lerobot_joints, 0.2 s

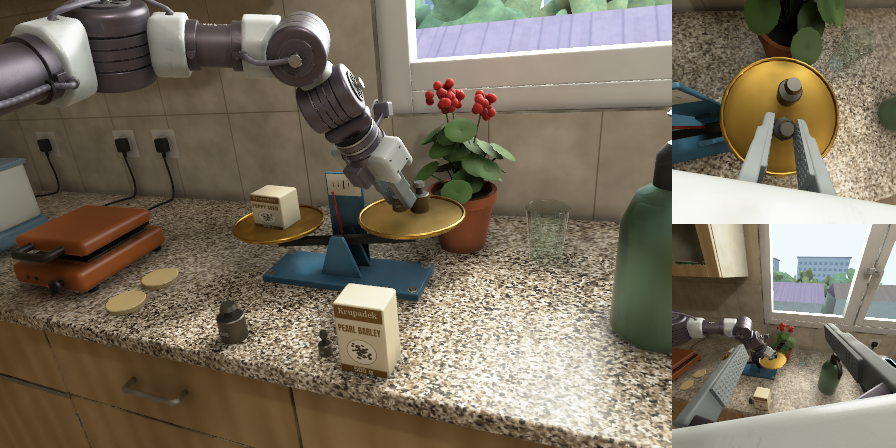R joints 95 28 -43 130 -65 -28 -66, 487 65 541, 58 81 -7, 79 -54 28, 104. L joints 104 51 -114 77 -57 -14 -44, 680 458 159, 52 21 -83, 37 -93 0, 25. Torso joints 760. Camera 340 -232 457, 28 88 -39, 93 -35 -11
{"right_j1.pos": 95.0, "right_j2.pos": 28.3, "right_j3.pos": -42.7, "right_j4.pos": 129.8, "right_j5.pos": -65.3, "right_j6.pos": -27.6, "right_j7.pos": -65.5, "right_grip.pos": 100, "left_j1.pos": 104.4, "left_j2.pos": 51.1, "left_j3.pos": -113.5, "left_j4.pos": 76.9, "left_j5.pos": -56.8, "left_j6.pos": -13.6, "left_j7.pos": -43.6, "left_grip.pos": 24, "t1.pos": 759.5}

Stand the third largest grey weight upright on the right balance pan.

{"right_j1.pos": 95.0, "right_j2.pos": 28.3, "right_j3.pos": -42.7, "right_j4.pos": 129.8, "right_j5.pos": -65.3, "right_j6.pos": -27.6, "right_j7.pos": -65.5, "right_grip.pos": 100, "left_j1.pos": 103.0, "left_j2.pos": 51.1, "left_j3.pos": -113.6, "left_j4.pos": 76.9, "left_j5.pos": -55.7, "left_j6.pos": -14.3, "left_j7.pos": -43.1, "left_grip.pos": 15, "t1.pos": 759.5}
